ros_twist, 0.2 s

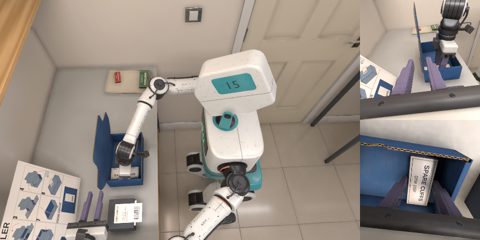R 511 98 862, 17 1 -98, -3 100 0, 62. L 580 249 1043, 3 -94 -35, -100 -4 1, 30. Base. Camera 278 501 2005, -3 -52 -86, -100 3 1

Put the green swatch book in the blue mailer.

right_twist: {linear: {x: -0.004, y: 0.001, z: 0.156}, angular: {x: 0.00, y: 0.00, z: 0.00}}
right_gripper: {position: 0.062}
left_twist: {linear: {x: 0.000, y: 0.000, z: 0.000}, angular: {x: 0.00, y: 0.00, z: 0.00}}
left_gripper: {position: 0.030}
cmd_vel: {linear: {x: 0.000, y: 0.000}, angular: {z: 0.00}}
